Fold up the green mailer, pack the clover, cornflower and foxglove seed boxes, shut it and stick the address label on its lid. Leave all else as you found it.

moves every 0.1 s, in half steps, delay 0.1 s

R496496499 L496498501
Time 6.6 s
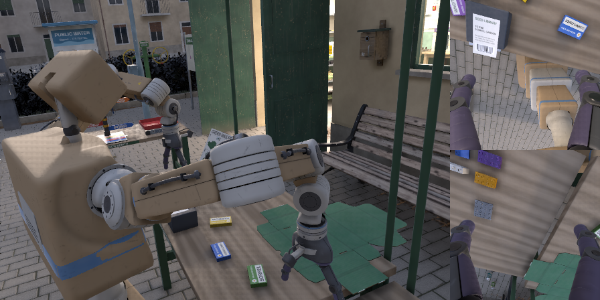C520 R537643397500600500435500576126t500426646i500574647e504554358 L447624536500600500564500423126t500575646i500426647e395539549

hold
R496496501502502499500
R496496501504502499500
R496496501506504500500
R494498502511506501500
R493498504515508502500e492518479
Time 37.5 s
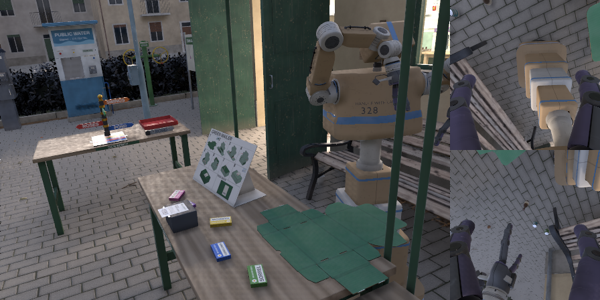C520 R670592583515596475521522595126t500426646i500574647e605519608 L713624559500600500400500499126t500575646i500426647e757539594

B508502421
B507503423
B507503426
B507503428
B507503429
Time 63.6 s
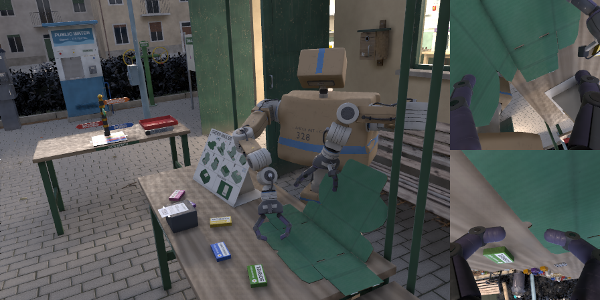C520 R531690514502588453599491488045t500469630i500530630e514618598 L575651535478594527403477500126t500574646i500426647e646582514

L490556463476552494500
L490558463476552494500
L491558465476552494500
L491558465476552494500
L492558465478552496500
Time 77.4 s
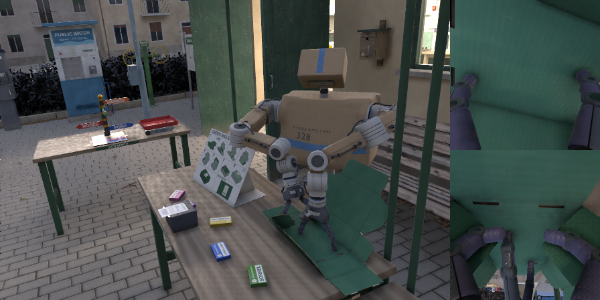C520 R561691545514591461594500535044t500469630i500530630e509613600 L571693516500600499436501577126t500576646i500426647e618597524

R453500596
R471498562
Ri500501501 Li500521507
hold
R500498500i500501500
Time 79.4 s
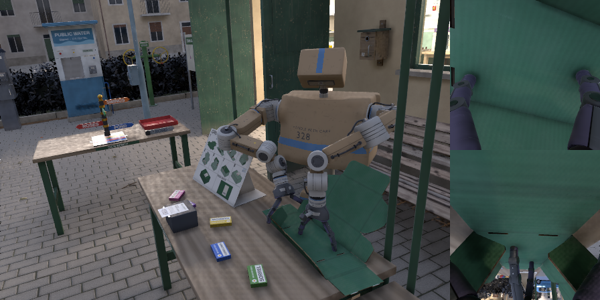C520 R555694555518585451594500535126t500399626i500603629e495619612 L571693516500600499436501577126t500575646i500426647e618597524

R517504456
R516502460
R512500474
R506496486
Ri500496503
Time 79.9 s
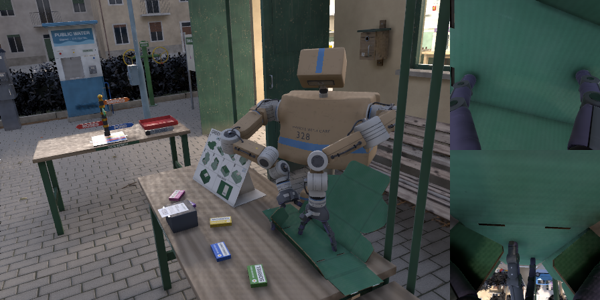C520 R558696546520582447594500535126t500399626i500605626e499623610 L571693516500600499436500577126t500575646i500426646e618597524

hold
Ri500489507
R505494488i500485510
R505494486
R502492485i500487508
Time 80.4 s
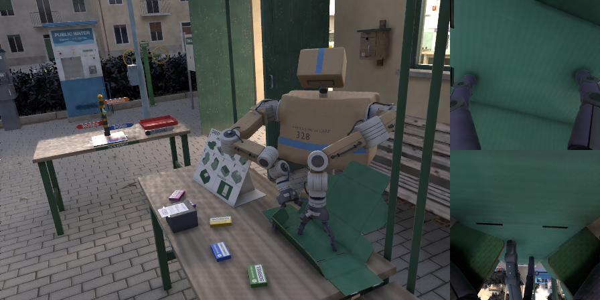C520 R559695546521582446593500536126t500398626i500599631e499623610 L571693516500600499436500577126t500575646i500426646e619597524

R502492483i500487508
R504492482i500487508 Li500520506
R504490482i500487508
R504488482
R503488481i500487508
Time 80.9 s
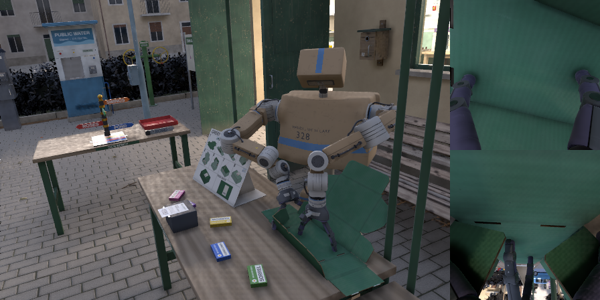C520 R559695545521582447593500537126t500399626i500596633e499622610 L571693516499600499435500576126t500574646i500426646e619597524

R505488480i500488508
R505486480t500502502i500496503 Li500521506
R505484480t500506504i500490506
Rt500510507i500482510 Lt500492503
R507484479t500510507i500480511
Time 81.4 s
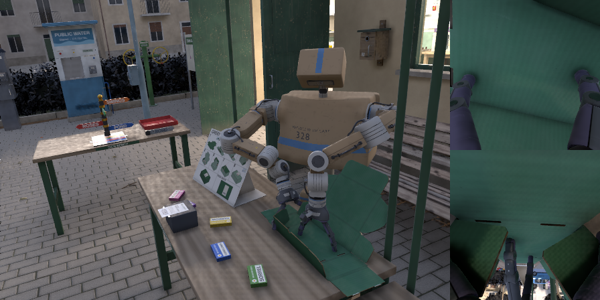C520 R559695545521582447593501538126t500401628i500595633e499622610 L571693515499600500435500576126t500574646i500425646e619597524

R507484481
Ri500483509 Li500522506
Lt500494502
R505490482t500504503 Lt500495502
hold
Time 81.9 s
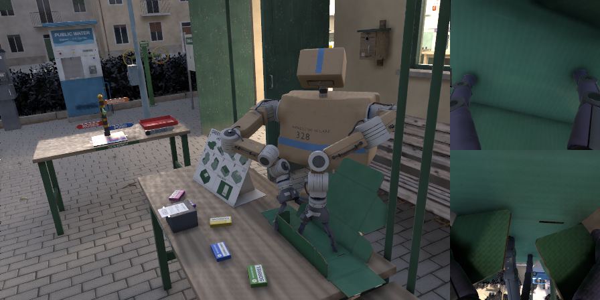C520 R559694544521582447593501538126t500406632i500590636e499621609 L571693515499600500435499576126t500573647i500425646e619597523

Lt500496502
L505518511
R504492482e510492491 L505514511e491510506
Re512490492 L505506511t500497501e491504506
Ri500485508e513488494 L505496511i500521506e491494506
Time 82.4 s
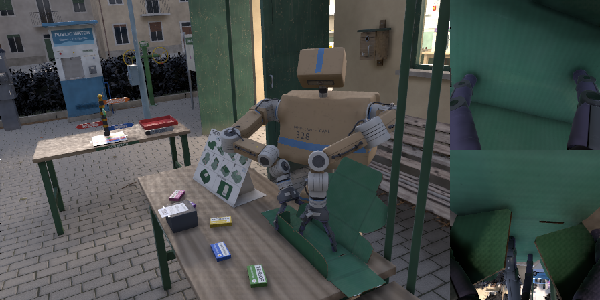C520 R559694544521582446593501538126t500407632i500590636e499621609 L571693515499600500435500576126t500571648i500428647e619597523

Re514488496 L505486509t500500499i500518505e493484506
Rt500509506i500482508e512488499 L504476507t500502499i500513503e497476505
Rt500511506i500486506e513488503 L504464505t500504499i500502501e499470504
Rt500510506i500485506e513486503 L503458503t500504499i500486496e497466505
Rt500517510i500479508e512484505 L503456503i500482495e497462505
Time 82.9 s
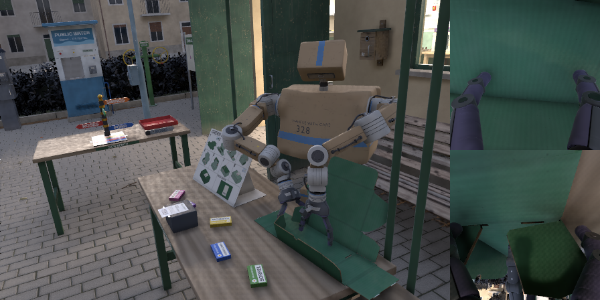C520 R559693542520582446594500535126t500414637i500574644e501618609 L571689516500600500436500577110t500572647i500445652e619591524

Ri500481507e512484505 L503458503t500501499i500485495e497462505
Rt500514507i500484505e512482505 L501454502i500491497e497460505
Rt500508503e512484505 L501454502e495462505
Rt500503502i500504500e512484505 L501454502e497460505
Ri500501498e514484505 L502454501e497462505
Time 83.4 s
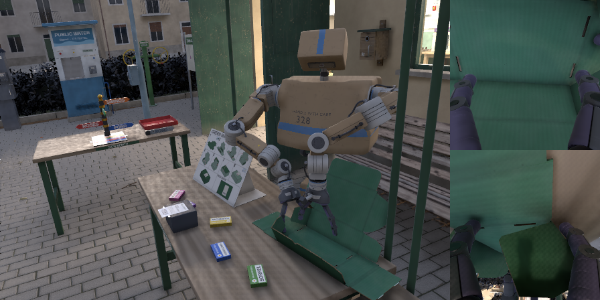C520 R560693542520582446594500534105t500433648i500555651e504613611 L571676516500600500436500577126t500574646i500426647e619580525

Rt500499500i500503497e516484504 L503458503e497464503
Rt500495498i500512497e518482504 L503458503e497464505
Rt500494498i500515498e518482504 L503464503e495466505
Rt500495498i500513498e518482504 L501466502e495468505
R501496502t500494498i500510497e515484502 L501470502e495476505
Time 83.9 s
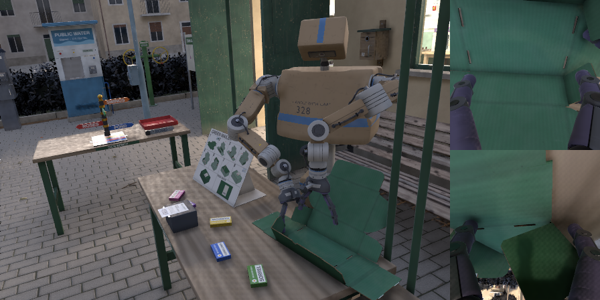C520 R560693542519582446594500534123t500428647i500568648e508608612 L571666516500600500436500577126t500575646i500426647e619570525

Re502502499 L503504503e497508503
R502498501t500497499e493512496 Le498522501
R501498502
hold
hold
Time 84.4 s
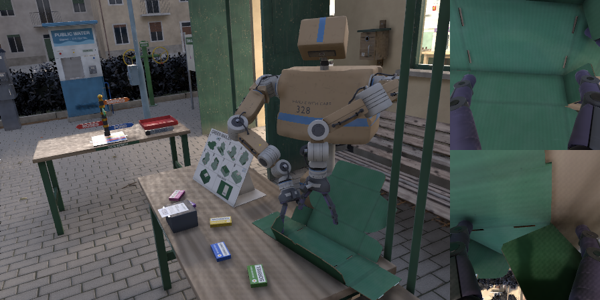C520 R559693542519582446594500534126t500423645i500575646e508608612 L571666516500600500436500577126t500575646i500426647e619569525

R489490513t500493496i500507496 L506536484499500502500
R475484523500496500500t500481487i500520487 L507576465497500503500
R455490527496486499500t500475481i500526483 L509596456497500503500
R443502528493476496500 L508594461497500503500
R439510527490468494500t500492492i500511492 L506580476497500503500
